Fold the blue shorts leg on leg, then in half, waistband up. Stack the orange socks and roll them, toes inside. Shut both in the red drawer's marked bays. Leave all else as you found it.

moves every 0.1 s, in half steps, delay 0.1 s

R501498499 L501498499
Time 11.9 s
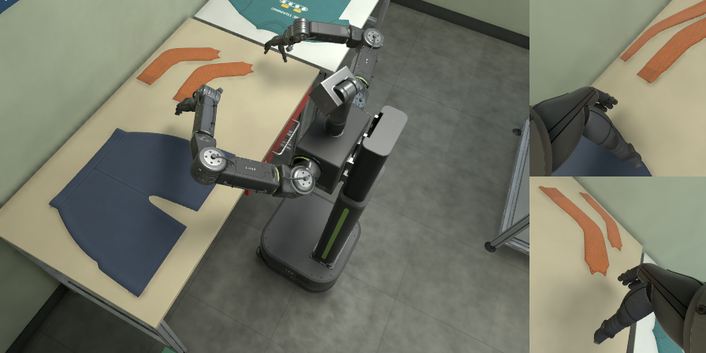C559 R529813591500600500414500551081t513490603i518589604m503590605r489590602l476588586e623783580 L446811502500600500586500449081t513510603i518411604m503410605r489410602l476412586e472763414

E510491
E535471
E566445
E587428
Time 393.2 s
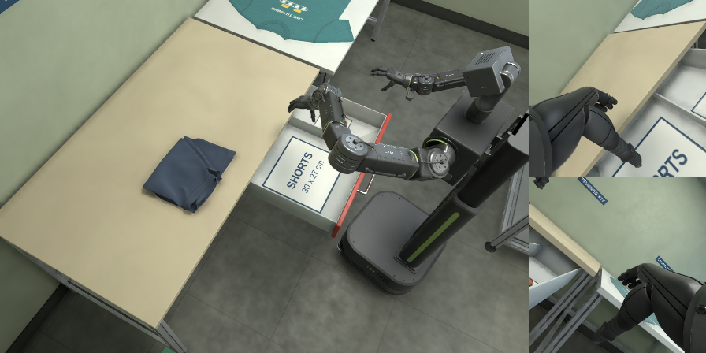C559 R643829577442576530433435535081t513490603i518589604m503589605r489590602l477586587e758799564 L554808506504600497576495436081t513510603i517411604m503410605r489410602l477415587e576748417

R418440512483504465500 L464490473
R419442507483504465500 L466492479500502500500
R419446501483504465500 L471494485
R422450496483504468500 L476496494
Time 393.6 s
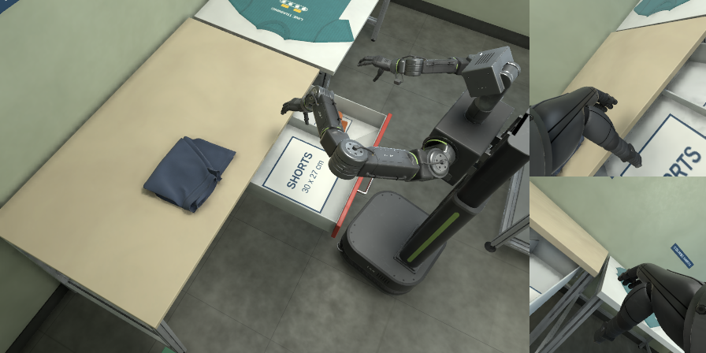C559 R630820580460589522423454545081t513490603i518589604m503589605r489590602l477586587e739802573 L547807501504600497576495435081t513510603i517411604m503410605r489410602l477415587e576749413

R422454486481506469500e359482521 L480498501
R420460474482508470500e361462517 L484498506
R416464461482508473500e366438513 L488498508
R414468450485508476500e376410509 L489498509
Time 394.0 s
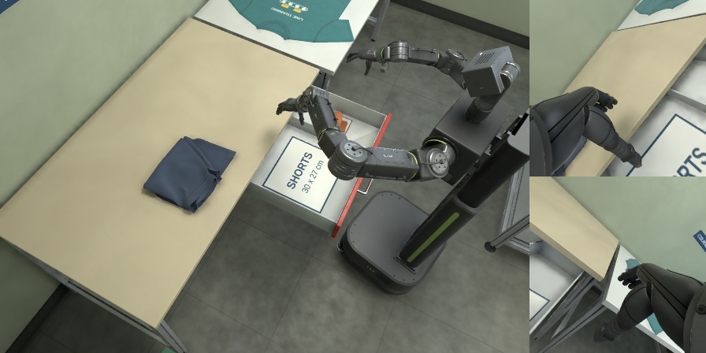C559 R618813579476596514418473551081t513490603i518589604m503589605r489590602l477586587e715799577 L543806501504600496576495435081t513510603i517411604m503410605r489410602l477415587e576750414

R420472447487508479500e388396502 L492498512
R430476449489508481500e404400493 L495498512501502502500
R445482455491506484500e422418486 L498498510
R456486461492506488500e437438483 L499498508
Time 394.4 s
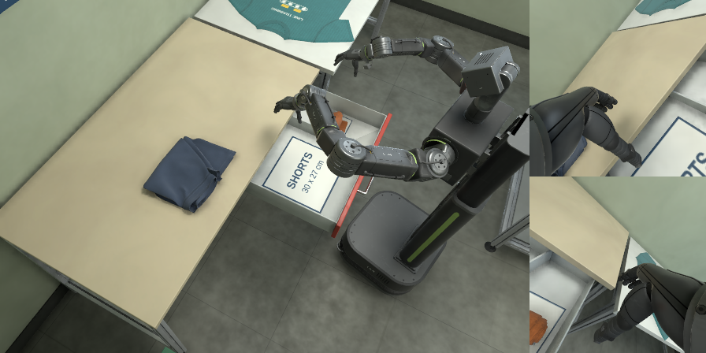C559 R602808570493600504418492557081t513490603i518589604m503589605r489590602l477587586e695783578 L541806503504600497576495435081t513510603i517411604m503410605r489410602l477415587e576750416

R470490471e452456484 L501498507500500500500
R480494480496502495500e468472488 L502498506
R491496489e483484493 L503498503
hold
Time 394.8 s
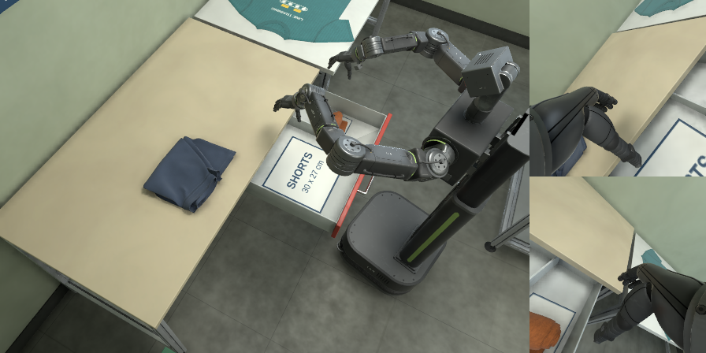C559 R595806564500600501420499560081t513490603i518589604m503589605r489590602l477587586e686774575 L540806505504600497575495434081t513510603i517411604m503410605r489410602l477415587e575750418

hold
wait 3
L503498500
L504498502
hold
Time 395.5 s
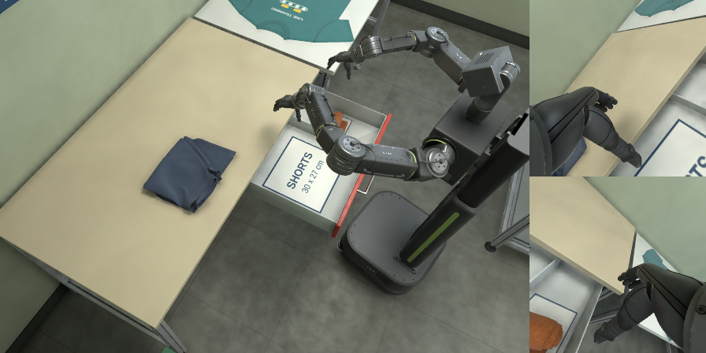C559 R595806563500600500420500559081t513490603i518589604m503589605r489590602l477587586e685773575 L540806505504600497575495434081t513510603i517411604m503410605r489410602l477415587e575750418

hold
hold
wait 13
B501504502
B503512505
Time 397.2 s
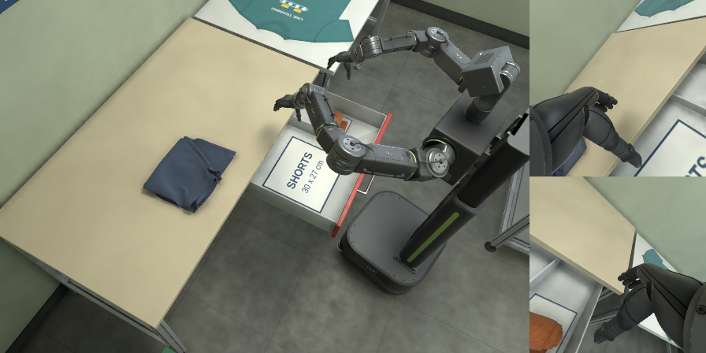C559 R595806563500600500420500559081t513490603i518589604m503589605r489590602l477587586e685773575 L541806505504600497575495434081t513510603i517411604m503410605r489410602l477415587e575750418

B505522509
B507533513
L496502493 B509542517
B511549520
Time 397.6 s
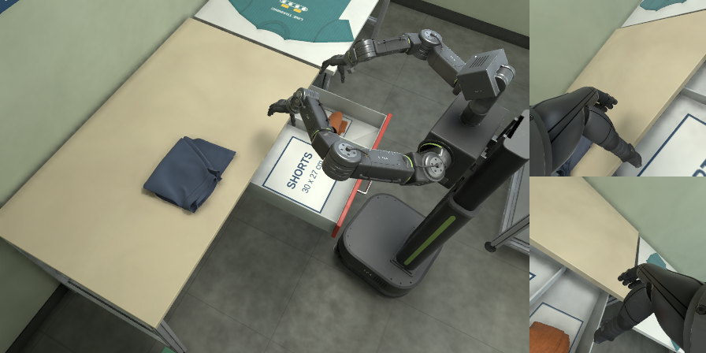C559 R585806556500600500418500557081t513490603i518589604m503589605r489590602l477587586e674773569 L533806496503600496577495436081t513510603i517411604m503410605r489410602l477415587e569750410

B512555522
B512560524
B513563526
B513565527
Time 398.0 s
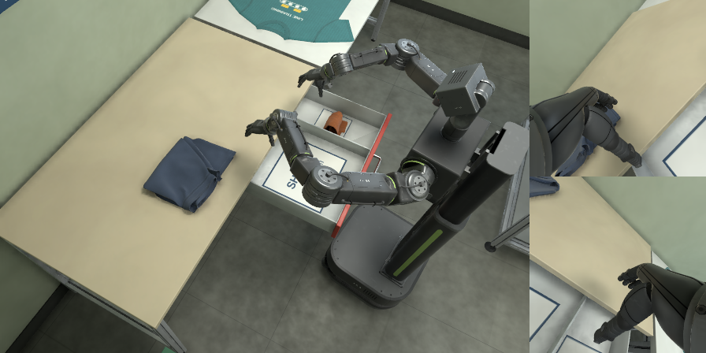C559 R559807533500600500415500552081t513490603i518589604m503589605r489590602l477587586e648773553 L511806470504600497581495441081t513510603i517411604m503410605r489410602l477415587e553750387

B513565526
B513563525
B513559524
B512554522
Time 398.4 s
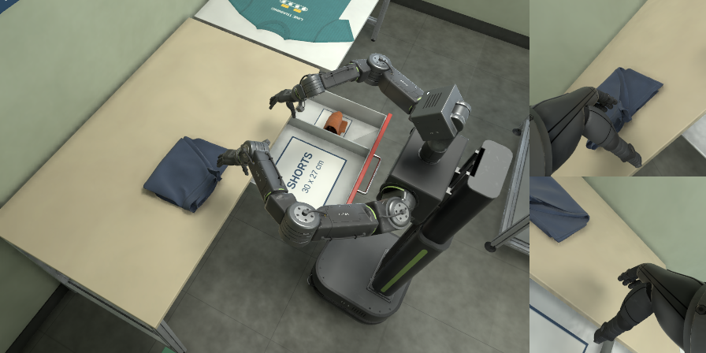C559 R531806504500600500411500545081t513490603i518589604m503589605r489590602l477587586e618773531 L487806437504600497585495448081t513510603i517411604m503410605r489410602l477415587e537750357

B510548520
B508540517
B507530513
B505521508
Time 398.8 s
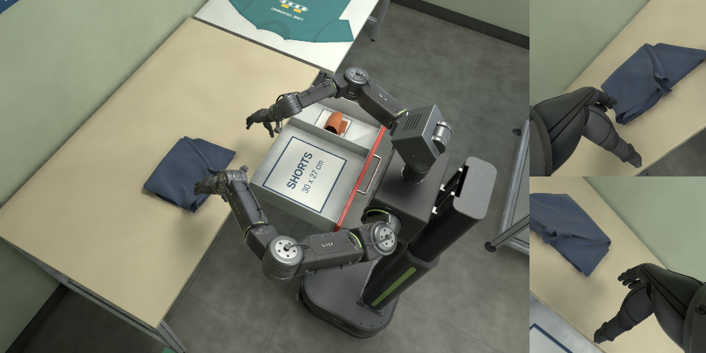C559 R511806480500600500408500539081t513490603i518589604m503589605r489590602l477587586e597773513 L471807411504600498588495453081t513510603i517411604m503410605r489410602l477415587e526750335

B502511504
hold
hold
hold
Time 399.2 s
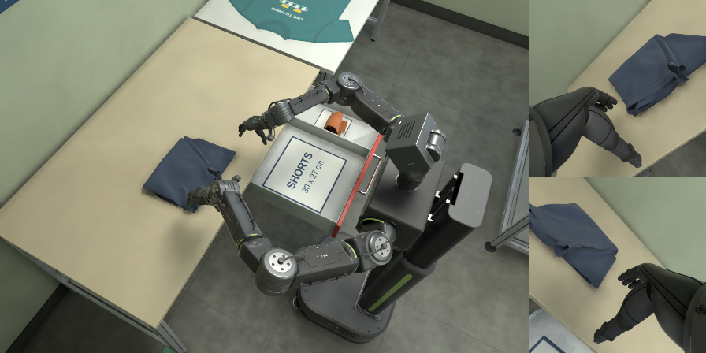C559 R506806474500600500407500538081t513490603i518589604m503589605r489590602l477587586e591773508 L468806404504600498589495455081t513510603i517411604m503410605r489410602l477415587e523749329

hold
hold
hold
hold
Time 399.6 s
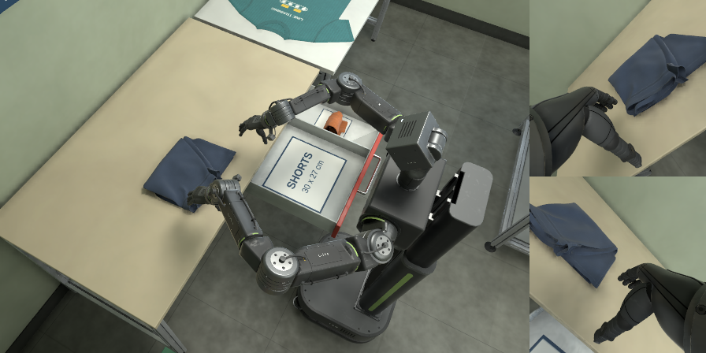C559 R506806474500600500407500538081t513490603i518589604m503589605r489590602l477587586e591773507 L468806404504600498589495455081t513510603i517411604m503410605r489410602l477415587e523750329

hold
hold
L503498501
hold
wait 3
